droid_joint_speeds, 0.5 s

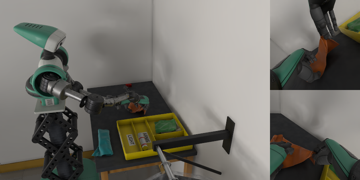R joints 72 37 -90 81 52 -30 51, 607 -62 87, 9 30 -95, 95 26 17, 0, tips 16 49 122, 22 58 127, 5 43 124, -13 47 122, -28 49 109. L joints 20 3 -46 82 -48 -65 74, 553 25 28, 48 14 -87, -83 -23 -50, 39, tips 15 -20 124, 21 -74 125, 4 -75 125, -13 -75 122, -27 -77 109. Torso joints 345. Base. Camera 246 -1619 1069, 17 87 -47, 98 -20 -3

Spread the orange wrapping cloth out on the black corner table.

[-0.04, 0.08, 0.02, 0.12, -0.09, -0.02, 0.07, 1.00, 0.000, 0.000, 0.000, 0.000, 0.000, 0.000, 0.000, 0.000, 0.000, 0.000, 0.000, 0.000, 0.000, 0.000, 0.000, -0.11, 0.01, -0.05, 0.14, -0.07, -0.08, 0.00, 0.53, -0.001, 0.003, -0.001, 0.000, 0.000, 0.000, 0.000, 0.000, 0.000, 0.000, 0.000, 0.000, 0.000, 0.000, 0.000, 0.000, 0.000, 0.000, 0.000]
